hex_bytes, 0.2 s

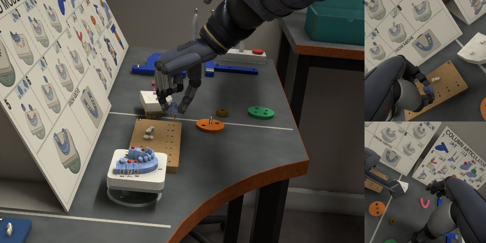R 128 231 1171, 0 100 0, -98 0 17, 96, tips 15 -12 123, 21 106 124, 4 106 125, -13 107 122, -28 104 102. L 18 397 1020, -2 100 0, 100 2 -3, 6, tips 15 -31 125, 16 -60 126, 6 -45 64, -10 -42 57, -22 -41 52. Camera 472, 3 39 92, 100 -9 0

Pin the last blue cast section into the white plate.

80080080080080080000080080080080080080080080080080080080080080080079E7D46E97FE7F7671FFF800800800800800800800800800800800800800800800
